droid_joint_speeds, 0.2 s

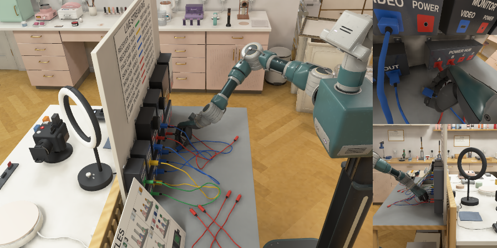R joints 91 58 -124 103 -152 51 -43, 602 -278 27, 33 29 -90, 67 -75 1, 21, tips 21 16 124, 21 58 125, 5 47 119, -9 33 67, -20 34 60. Torso joints 733. Base. Camera 576 896 972, 0 -81 -58, -100 3 -3

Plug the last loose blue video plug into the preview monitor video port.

[-0.01, 0.00, -0.01, -0.02, -0.02, -0.05, -0.02, 0.77, 0.000, 0.000, 0.000, 0.000, 0.000, 0.000, 0.000, 0.000, 0.000, 0.000, 0.000, 0.000, 0.000, 0.000, 0.000, 0.000, 0.000, 0.000, 0.00]
